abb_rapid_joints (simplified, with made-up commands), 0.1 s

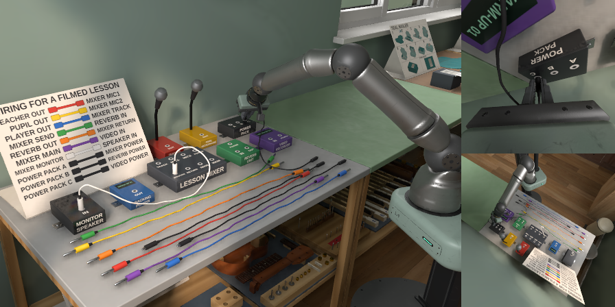R joints 26 47 -38 83 1 24 42, 431 -600 63, 2 -66 -75, 100 2 1, 11. Torso joints 329. Base. Camera 994 938 687, -28 -86 -43, -95 30 3
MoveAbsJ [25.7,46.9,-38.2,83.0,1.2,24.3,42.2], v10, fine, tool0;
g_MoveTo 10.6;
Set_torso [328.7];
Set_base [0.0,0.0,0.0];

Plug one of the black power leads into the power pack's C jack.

MoveAbsJ [26.6,48.0,-37.1,82.5,1.7,24.5,41.9], v100, fine, tool0;
g_MoveTo 0.0;
Set_base [0.0,-0.1,0.0];
